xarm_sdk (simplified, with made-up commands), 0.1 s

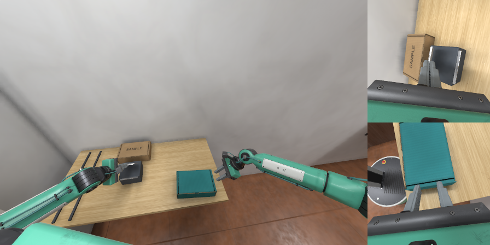R 529 -112 115, -13 57 -81, 98 22 0, 34. L 460 394 184, 74 -11 -67, -67 -20 -71, 0. Base. Head 10 39. Camera 138 15 795, 76 13 -63, 17 -99 0
right.set_servo_cartesian([528.9, -112.5, 114.5, -179.9, -35.6, 102.7])
right.set_gripper_position(261)
left.set_servo_cartesian([460.4, 394.3, 183.6, -133.3, -12.8, -86.5])
left.set_gripper_position(1)
base.move(0.0, 0.0, 0.0)
head.move(9.6, 39.0)

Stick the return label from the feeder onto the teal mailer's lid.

right.set_servo_cartesian([529.2, -112.6, 114.4, -179.9, -35.6, 102.7])
left.set_servo_cartesian([468.2, 361.5, 191.2, -132.8, -12.8, -94.9])
left.set_gripper_position(0)
head.move(9.7, 39.1)
